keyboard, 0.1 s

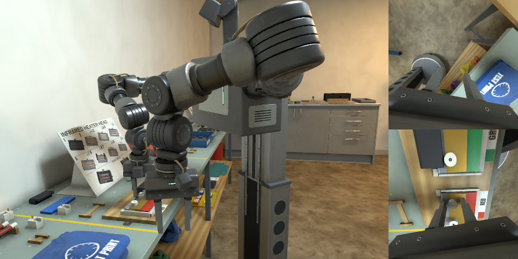R -200 405 918, -1 100 0, 100 1 -5, 34. L -52 316 545, 0 100 0, -99 0 -12, 48. Base. Camera 461, 0 18 98, 100 2 0

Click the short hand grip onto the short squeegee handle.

R> r13 q1
